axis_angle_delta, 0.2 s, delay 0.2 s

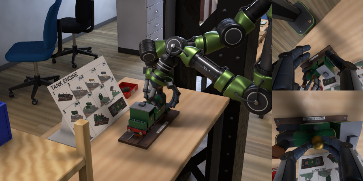R 614 36 1004, 0 14 -99, -5 99 14, 22, tips 0 -21 144, 12 19 146, -12 18 146. L 462 217 1083, -10 -10 -99, 72 68 -14, 38, tips 0 28 146, 12 -27 147, -12 -27 147. Base. Camera -82 1416 1756, 44 -79 -42, -88 -48 -2

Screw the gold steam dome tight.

right position: -0.4 0.1 0.0; rotation: 0.00 0.01 -1.00 58.1; gripper: 0.8; thumb: 0.0 1.6 -0.6; index: 0.0 -1.0 -0.3; middle: 0.0 -0.9 -0.3
left position: 0.0 0.0 0.0; gripper: 3.8; thumb: 0.0 0.0 0.0; index: 0.0 -0.1 0.0; middle: 0.0 0.0 0.0
base: 0.0 0.0 0.0
